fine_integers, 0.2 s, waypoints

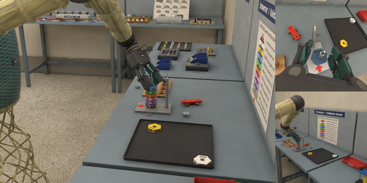R 765 55 131, 53 -40 -75, -60 -80 0, 59. Base. Camera 799 -1257 591, -7 93 -36, 100 7 -1
76487,5511,13085,25994,-8706,9936,5874,0,0,0

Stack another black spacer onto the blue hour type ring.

75677,6150,13561,25994,-8704,9935,5875,2,0,3
